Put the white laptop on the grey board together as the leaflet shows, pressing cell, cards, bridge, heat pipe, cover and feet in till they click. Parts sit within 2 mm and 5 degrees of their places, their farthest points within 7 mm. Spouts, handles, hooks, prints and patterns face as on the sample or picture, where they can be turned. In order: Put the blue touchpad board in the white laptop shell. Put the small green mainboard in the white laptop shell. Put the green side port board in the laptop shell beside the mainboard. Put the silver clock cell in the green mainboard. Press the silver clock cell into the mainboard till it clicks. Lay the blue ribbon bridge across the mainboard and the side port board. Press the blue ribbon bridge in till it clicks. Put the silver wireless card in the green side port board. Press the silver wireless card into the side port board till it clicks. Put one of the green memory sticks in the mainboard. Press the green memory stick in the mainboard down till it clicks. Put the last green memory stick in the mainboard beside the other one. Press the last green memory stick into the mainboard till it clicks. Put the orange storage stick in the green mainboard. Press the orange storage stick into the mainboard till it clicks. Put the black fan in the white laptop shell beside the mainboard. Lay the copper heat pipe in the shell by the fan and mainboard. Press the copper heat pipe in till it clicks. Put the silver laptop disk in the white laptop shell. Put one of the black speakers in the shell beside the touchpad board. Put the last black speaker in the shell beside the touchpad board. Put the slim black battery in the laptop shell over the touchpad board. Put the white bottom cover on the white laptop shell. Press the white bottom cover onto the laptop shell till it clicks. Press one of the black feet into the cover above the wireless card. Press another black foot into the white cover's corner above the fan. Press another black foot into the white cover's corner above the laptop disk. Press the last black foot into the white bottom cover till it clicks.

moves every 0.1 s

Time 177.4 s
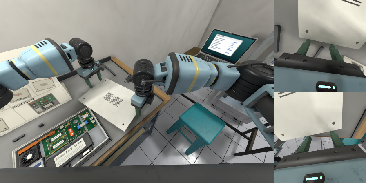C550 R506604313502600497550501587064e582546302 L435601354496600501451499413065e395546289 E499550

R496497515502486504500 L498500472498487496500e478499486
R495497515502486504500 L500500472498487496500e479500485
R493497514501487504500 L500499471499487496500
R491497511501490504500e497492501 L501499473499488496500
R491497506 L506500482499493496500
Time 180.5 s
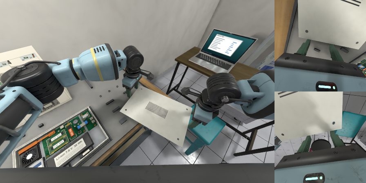C550 R563606298502600498551501586064e633544268 L493603341496600501450499413064e429547301 E499550

hold
hold
B500499504
B500498512
B500497520
L510500494 B501496528
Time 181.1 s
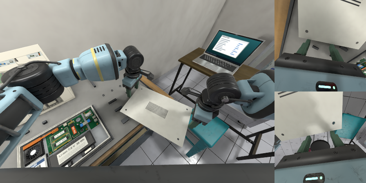C550 R563606298502600498551501586064e633544267 L493604341496600501450499413064e430547301 E499550

B501495536
B501494543
B501492550
B501491557
B501491562
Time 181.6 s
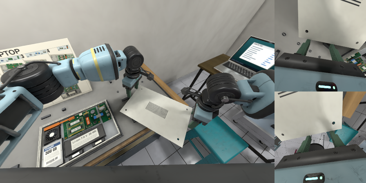C550 R563606298502600498551501586064e633544265 L493604341496600501450499413064e431547302 E499550

B502490566
B502489572
B502489576
B502489578
B502488580
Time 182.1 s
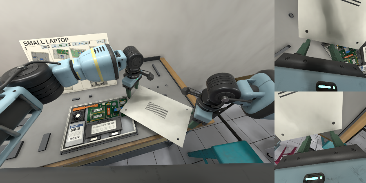C550 R563606298502600498551501586064e634544264 L493604341496600501450499413064e431547303 E499550

B502488583
B502488583
B502488583
B502488581
B502488580
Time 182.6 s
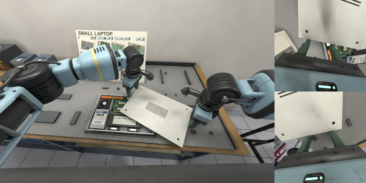C550 R563606298502600498551501586064e634544264 L493604341496600501450499413064e431547303 E499550

B502488577
B501489573
B501490568
B501491564
B502491557
